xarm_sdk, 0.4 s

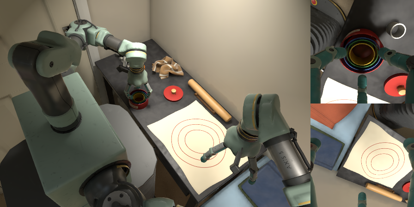R 387 -234 1092, 0 0 -100, 0 100 0, 142, tips 0 -82 147, 71 41 147, -71 41 147. L 354 267 908, 0 0 -100, 50 87 0, 62, tips 0 39 146, 34 -20 147, -34 -19 147. Base. Camera 32 -342 1732, 34 50 -80, 84 -55 2
right.set_servo_cartesian([386.8, -233.9, 1091.6, 179.9, -0.2, 180.0])
right.set_gripper_position(850)
right.move_thumb(0.0, -81.9, 146.7)
right.move_index(70.7, 40.7, 146.7)
right.move_middle(-70.7, 40.8, 146.7)
left.set_servo_cartesian([354.1, 266.7, 907.6, -179.9, -0.1, 150.3])
left.set_gripper_position(370)
left.move_thumb(0.0, 39.0, 146.1)
left.move_index(33.5, -19.6, 146.9)
left.move_middle(-33.8, -19.4, 146.9)
base.move(0.0, 0.0, 0.0)

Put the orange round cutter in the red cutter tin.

right.set_servo_cartesian([386.8, -233.8, 1091.6, 179.9, -0.1, 180.0])
right.move_thumb(0.0, -81.8, 146.7)
right.move_middle(-70.7, 40.7, 146.8)
left.set_servo_cartesian([388.2, 319.4, 920.8, -179.8, -0.2, 143.5])
left.move_thumb(0.0, 39.1, 146.1)
left.move_index(33.3, -19.7, 147.0)
left.move_middle(-33.8, -19.3, 147.0)
